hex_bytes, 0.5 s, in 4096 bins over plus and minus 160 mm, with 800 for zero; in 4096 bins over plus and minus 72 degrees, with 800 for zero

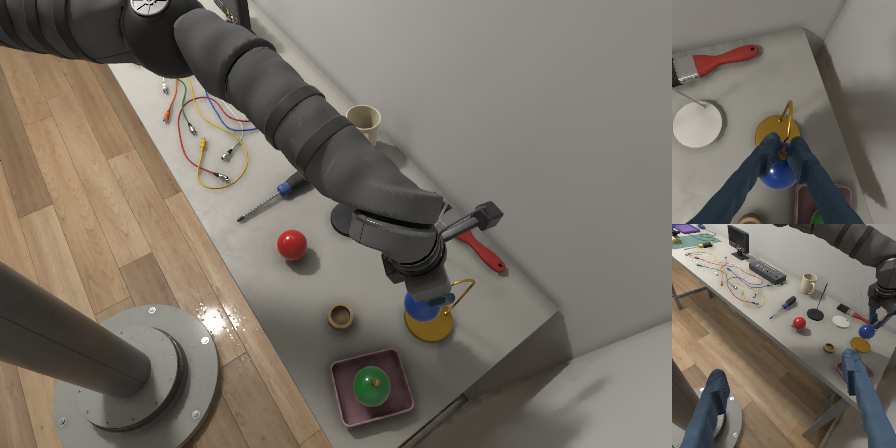R -270 342 -30, 28 53 80, 95 -29 -14, 124. L 187 541 222, 45 89 5, 16 -2 -99, 10. Camera 688, 4 85 53, 100 -5 0

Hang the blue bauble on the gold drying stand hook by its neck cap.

80080080080080080000082E7FC84C8008D3806EED
